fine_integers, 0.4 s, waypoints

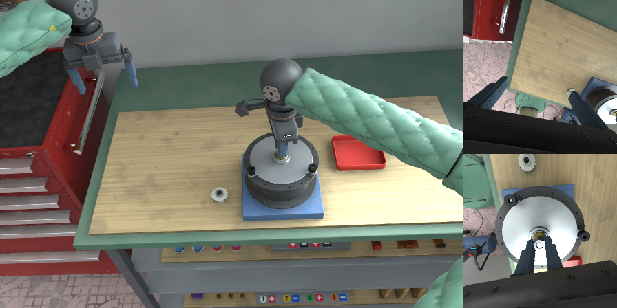R 675 -335 175, 0 -1 -100, 100 5 0, 18. L 810 43 323, 0 0 -100, 0 -100 0, 110. Camera 57 -214 930, 64 0 -77, -10 -99 -8
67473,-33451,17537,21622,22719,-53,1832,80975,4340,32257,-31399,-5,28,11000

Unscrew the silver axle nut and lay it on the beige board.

67413,-33355,17818,10451,29631,-70,30,80956,4333,32273,-31409,-5,11,11000
